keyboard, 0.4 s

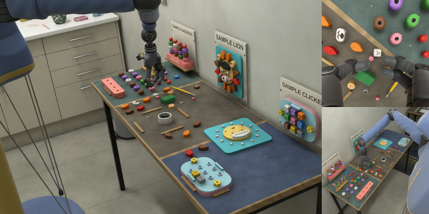R -129 860 1970, -1 100 -1, 48 1 88, 27, tips 0 -26 158, 15 24 161, -15 24 161. Base. Camera 1735, -5 45 89, 99 11 0

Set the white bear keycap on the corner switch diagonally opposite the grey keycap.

> a3 f3 w8 q1
